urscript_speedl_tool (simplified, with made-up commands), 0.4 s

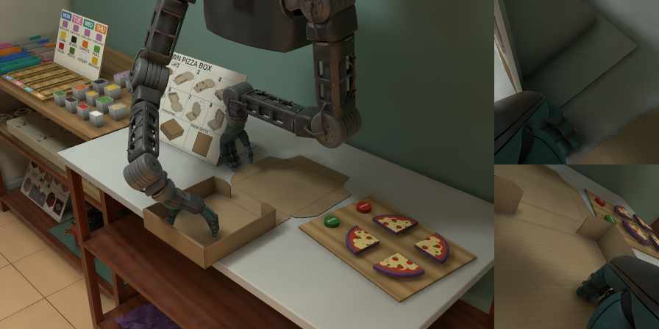R -148 918 1295, 3 100 -1, 99 -3 12, 96, tips 15 -10 123, 21 104 125, 4 106 125, -13 105 121. L -14 897 1634, 34 88 -34, 61 -48 -63, 49, tips 15 -15 124, 21 -79 126, 4 -79 125, -13 -79 122. Base. Camera 1793, 0 49 87, 100 0 0

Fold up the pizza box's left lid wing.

right: speedl(in_tool([0.000, 0.000, 0.000, 0.00, 0.00, 0.00]), a=5)
right: rq_move(30)
right: set_thumb([0.003, 0.000, 0.001])
right: set_index([0.000, 0.000, 0.000])
right: set_middle([0.000, -0.006, -0.002])
right: set_ring([0.000, 0.000, 0.000])
left: speedl(in_tool([0.001, 0.003, 0.001, 0.00, 0.00, 0.00]), a=5)
left: rq_move(124)
left: set_thumb([0.000, 0.000, 0.000])
left: set_index([0.000, 0.000, 0.000])
left: set_middle([0.000, 0.000, 0.000])
left: set_ring([0.000, 0.000, 0.000])
set_base([0.000, 0.000, 0.000])
